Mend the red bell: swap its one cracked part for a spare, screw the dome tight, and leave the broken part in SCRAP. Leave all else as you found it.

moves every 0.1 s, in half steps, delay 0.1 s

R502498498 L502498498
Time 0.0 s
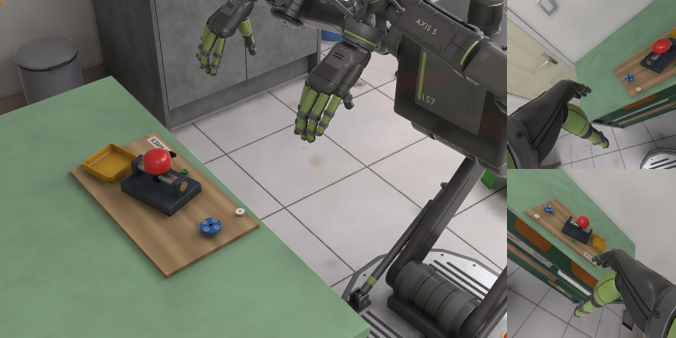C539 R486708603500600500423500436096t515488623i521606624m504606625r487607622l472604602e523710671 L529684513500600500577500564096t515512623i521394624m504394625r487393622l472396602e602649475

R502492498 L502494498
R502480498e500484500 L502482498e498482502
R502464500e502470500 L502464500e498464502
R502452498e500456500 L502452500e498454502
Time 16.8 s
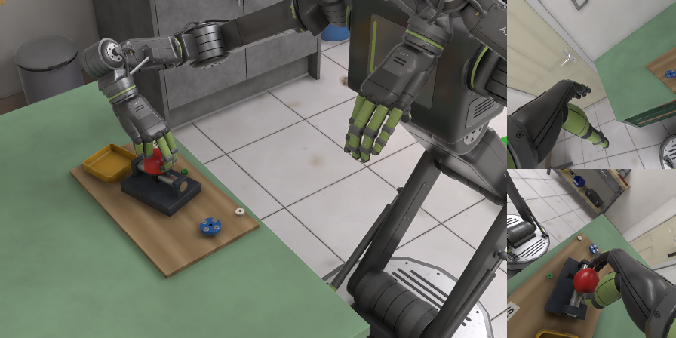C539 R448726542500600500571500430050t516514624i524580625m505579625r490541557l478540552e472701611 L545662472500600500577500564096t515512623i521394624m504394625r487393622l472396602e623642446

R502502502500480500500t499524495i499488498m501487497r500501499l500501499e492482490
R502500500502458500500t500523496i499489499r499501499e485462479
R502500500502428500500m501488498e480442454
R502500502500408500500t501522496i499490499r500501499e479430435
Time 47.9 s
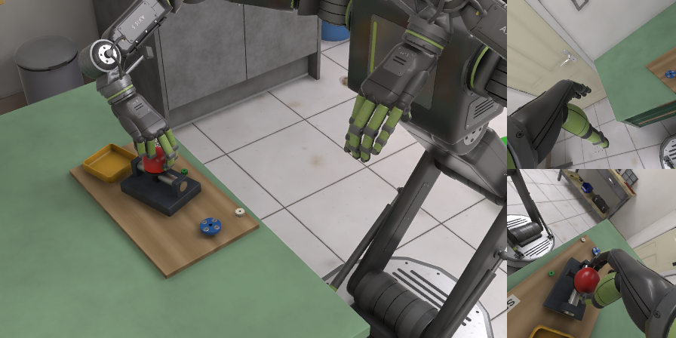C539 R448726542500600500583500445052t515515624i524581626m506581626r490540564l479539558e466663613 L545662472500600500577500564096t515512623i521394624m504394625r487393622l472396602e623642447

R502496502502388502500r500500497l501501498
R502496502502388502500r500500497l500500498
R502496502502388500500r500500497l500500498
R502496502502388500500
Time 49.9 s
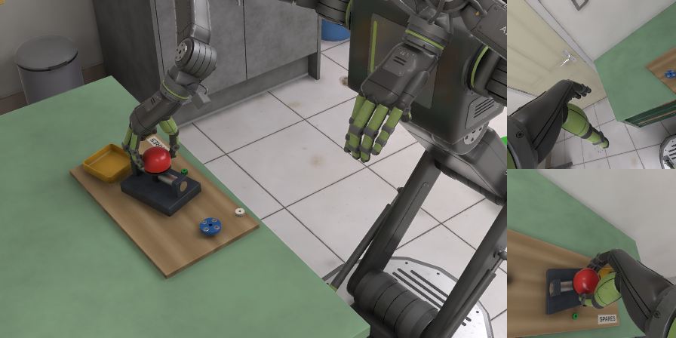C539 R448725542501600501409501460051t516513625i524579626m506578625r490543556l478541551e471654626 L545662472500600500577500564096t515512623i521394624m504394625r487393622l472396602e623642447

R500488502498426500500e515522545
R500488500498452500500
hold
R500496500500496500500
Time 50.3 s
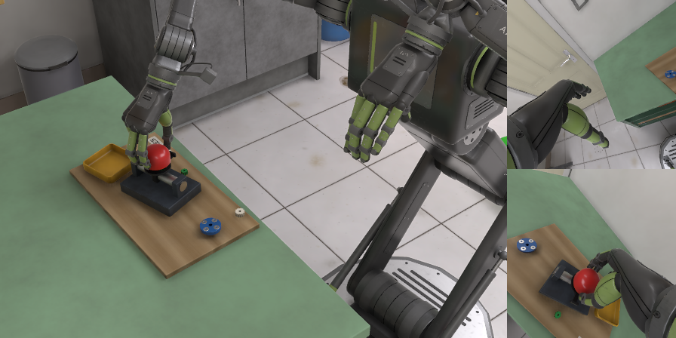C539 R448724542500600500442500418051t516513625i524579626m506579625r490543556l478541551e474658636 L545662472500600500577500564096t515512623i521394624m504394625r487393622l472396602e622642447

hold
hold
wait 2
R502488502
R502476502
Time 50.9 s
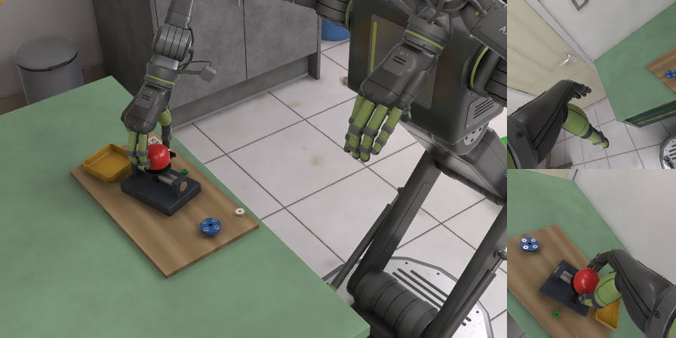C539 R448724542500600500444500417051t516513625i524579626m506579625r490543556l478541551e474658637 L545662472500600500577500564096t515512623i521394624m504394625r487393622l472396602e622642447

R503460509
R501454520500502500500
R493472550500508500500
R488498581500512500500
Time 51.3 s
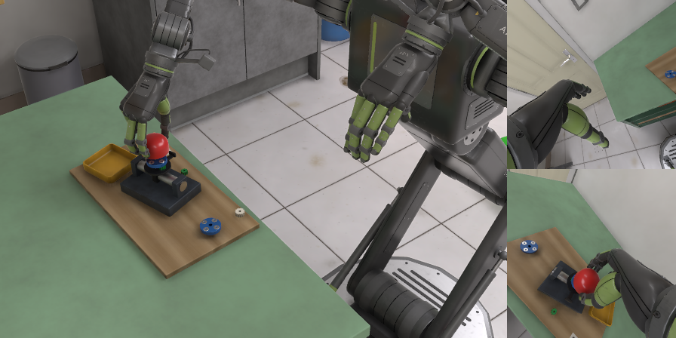C539 R447717544500600500443500418051t516513625i524579626m506579625r490543556l478541551e475658639 L545662472500600500577500564096t515512623i521394624m504394625r487393622l472396602e622642447

R486520595500516500500
R488534593500518500500
R489546585500518500500
R488556579500518500500
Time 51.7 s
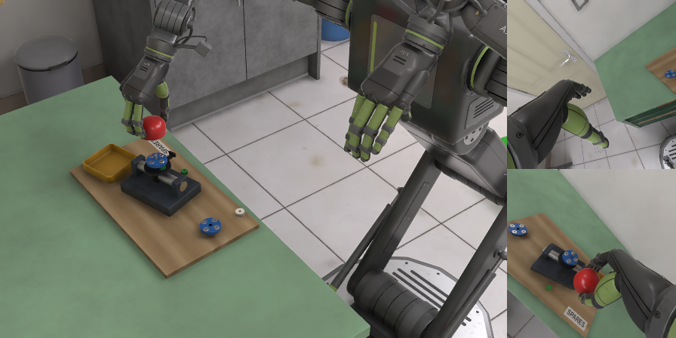C539 R444720562500600500434500424051t516513625i524579626m506579625r490543556l478541551e483666654 L545662472500600500577500564096t515512623i521394624m504394625r487393622l472396602e623642447

R490566567500516500500
R492576556502514500500
R496572536502512500500
R499562516t500522496i498490498
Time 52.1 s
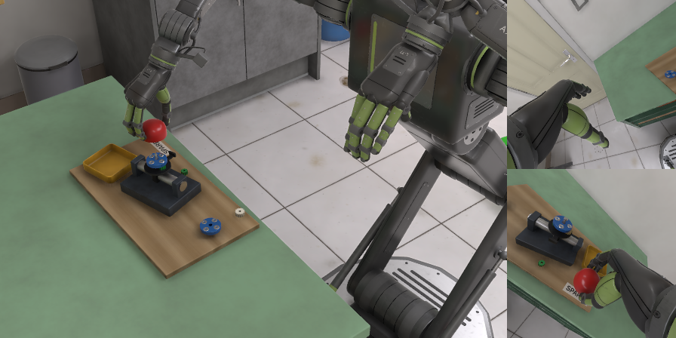C539 R442734577500600500426500433051t516513625i524579626m506579625r490543556l478541551e491673663 L545662472500600500577500564096t515512623i521394624m504394625r487393622l472396602e622642447

R502542502500502500500
R502526500
R502510500
hold
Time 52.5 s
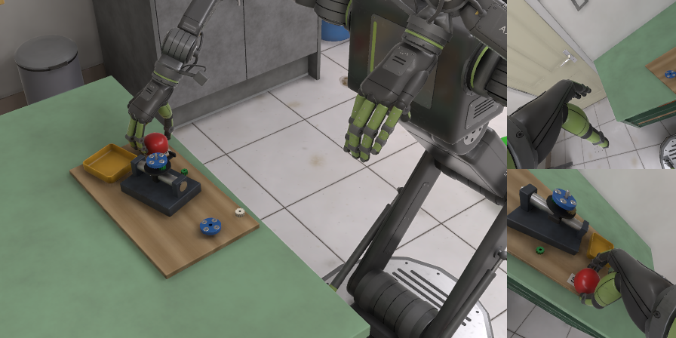C539 R441744579500600500424500435051t516513624i524579625m506579625r490543556l478541551e491673662 L545662472500600500577500564096t515512623i521394624m504394625r487393622l472396602e622642447

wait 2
R502502500t500511499i499495500m500495499
Rt500501500i500500501m500499500
R500500500500498500500t500498500i500502500m500502500
Rt500496500i500504500m500504500
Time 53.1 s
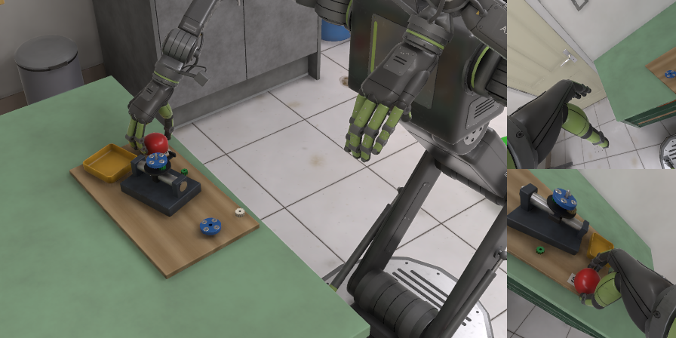C539 R442744579500600500424500435052t515513624i524580626m506580625r490543556l478541551e491673662 L545662472500600500577500564096t515512623i521394624m504394625r487393622l472396602e622642447

R502490500t500494500i500506499m500507500r500499502l500499501
R502476498i500505500r500498504l501497503
R502454498t500498500r500499503l500498505
R503438496m500501500r500499506
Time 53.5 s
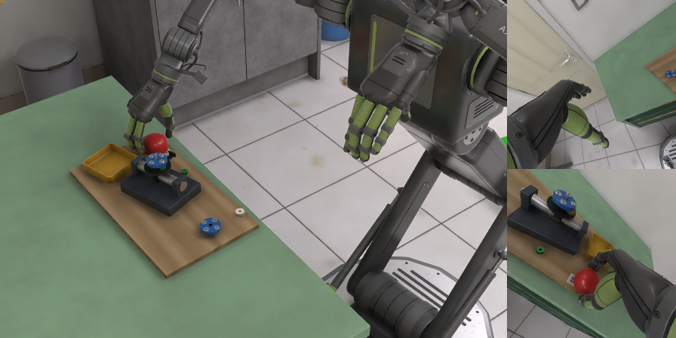C539 R441743579500600500424500435064t515507624i524586625m506586625r490542558l478540552e491674663 L545662472500600500577500564096t515512623i521394624m504394625r487393622l472396602e622642447

R506422479500504500500l500500502
R510416455i500499500r500499505l500501503
R514426433500506500500r500500502
R516440418500508500500r500500502l500500503
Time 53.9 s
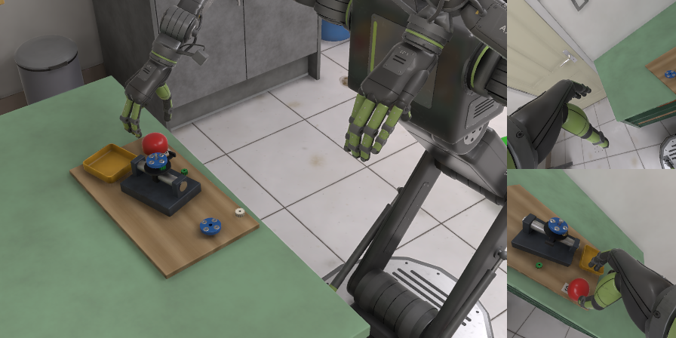C539 R442728575500600500423500436065t515507624i524587625m506587625r490541564l478539556e490672662 L545662472500600500577500564096t515512623i521394624m504394625r487393622l472396602e622642447

R516456407502508500500
R517466403500508500500l501500501
R516480405500506500500l501500501
R517494414500504500500
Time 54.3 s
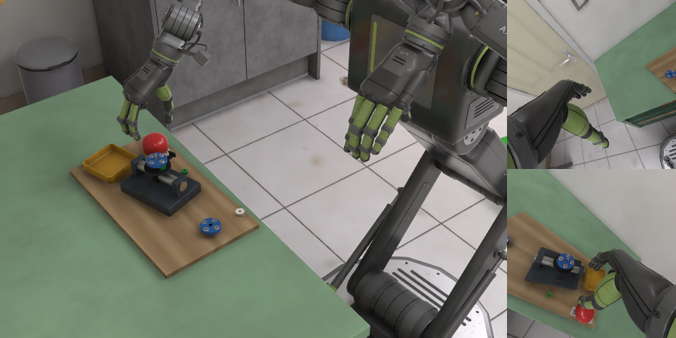C539 R445718556500600500419500441065t515507624i524586625m506587625r490540566l478539559e478664647 L545662472500600500577500564096t515512623i521394624m504394625r487393622l472396602e622642447

R512508441500504500500
R507516469
R504512490
hold
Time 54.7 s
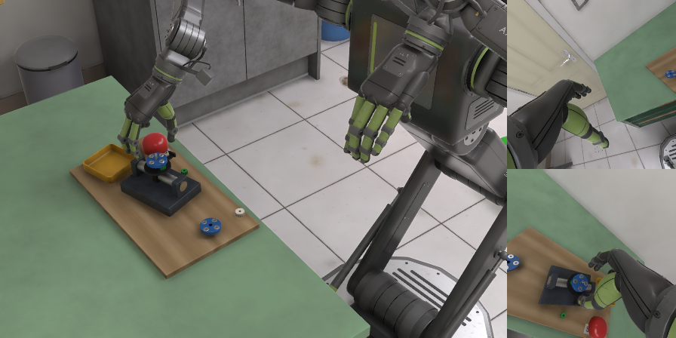C539 R448719542501600501418501443065t515507624i524586625m506587625r490540566l479539560e472660633 L545662471500600500577500564096t515512623i521394624m504394625r487393622l472396602e622642447

hold
hold
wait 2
R500498500
hold
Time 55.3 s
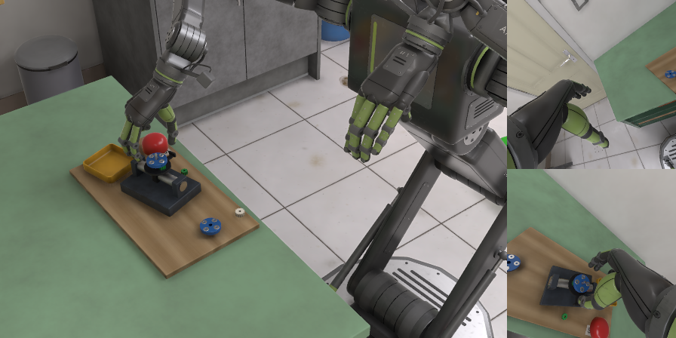C539 R448720542501600500418501443065t515507624i524586625m506587625r490540566l479539560e472660633 L545662472500600500577500564096t515512623i521394624m504394625r487393622l472396602e623642447

hold
hold
R504506501t500505500i500495500m501495500e500494500
R508514501
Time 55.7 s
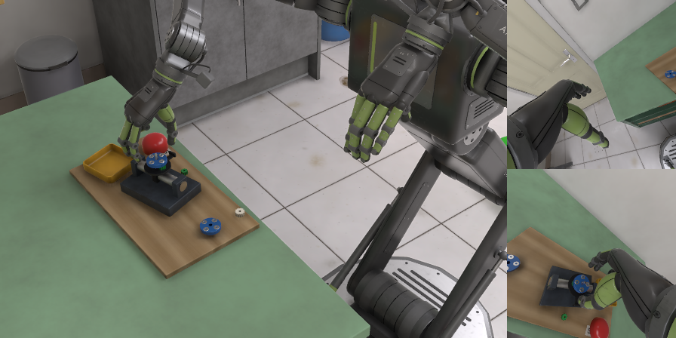C539 R448720542501600500418501443064t515507624i524586625m506587625r490540566l479539560e472660633 L545662472500600500577500564096t515512623i521394624m504394625r487393622l472396602e623642447

R508522501t500505500m500495500
R506526501t500505500i500498500l500500499
R502522500t499500500m500499500l500499500
R502516500t500506500i500496500m500496500r500500499l500500499
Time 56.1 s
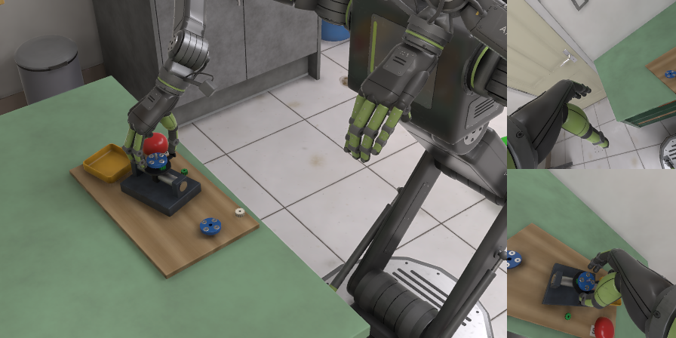C539 R449725542501600500418501443053t515513624i524581625m506581625r490540566l479539559e471661633 L545662472500600500577500564096t515512623i521394624m504394625r487393622l472396602e623642447

R502508502t500499500i500499500m500499500r500499500l500500501
Ri500501500
Rm500502500r500500501
hold
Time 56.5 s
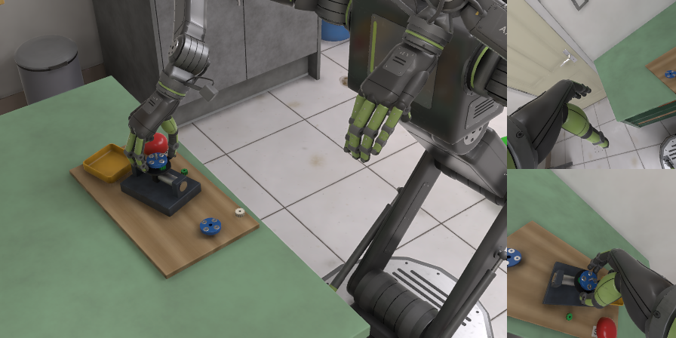C539 R449727542501600500418501443052t515514624i524580625m506580625r490540566l479539560e471662632 L545662472500600500577500564096t515512623i521394624m504394625r487393622l472396602e623642447

Rt500505500i500495500m500495500
Ri500495500m500495500l500500499
R502496500500498502500t500505500i500495500m500495500
Rt500504500i500495500m500495500
R502498500500500500500t500504500i500495500m500495500
